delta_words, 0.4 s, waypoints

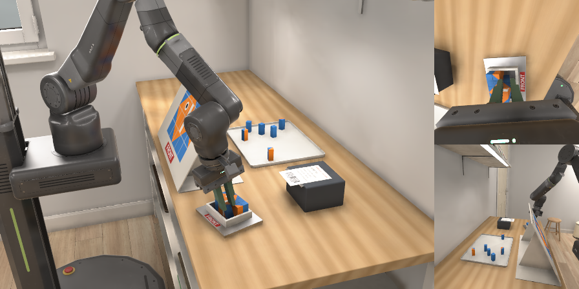R 3 589 906, 18 98 11, -83 21 -51, 15. Base. Camera 650, -1 43 90, 100 3 0

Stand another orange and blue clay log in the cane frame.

R left 1 down 2 near 1 tipaway 0 open 16 B500499500
